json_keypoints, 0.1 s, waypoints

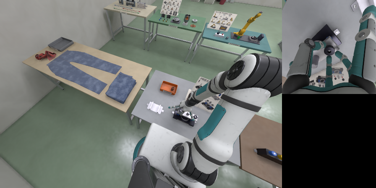R 446 9 967, 0 0 -100, 99 -10 0, 38, tips 0 -27 147, 108 -35 133, 16 22 146, -15 22 146, -111 -36 131. Base. Camera 4 216 1790, 46 22 -86, 42 -91 0
{"arm": {"points": [446.5, 9.1, 1087.4, 417.7, 12.4, 967.4, 475.3, 6.6, 967.4], "thumb": [0.0, -27.0, 146.5], "index": [108.5, -35.2, 133.3], "middle": [16.1, 22.0, 146.5], "ring": [-15.4, 21.6, 146.3], "little": [-110.6, -35.7, 131.4]}, "base": [0.0, 0.0, 0.000]}

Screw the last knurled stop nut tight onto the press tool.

{"arm": {"points": [446.5, 9.2, 1087.9, 419.1, -0.8, 967.9, 473.3, 19.8, 967.8], "thumb": [0.0, -26.4, 146.6], "index": [112.5, -36.2, 129.3], "middle": [15.3, 21.2, 146.4], "ring": [-15.7, 21.2, 146.4], "little": [-114.0, -36.7, 128.1]}, "base": [0.5, -0.2, 0.000]}
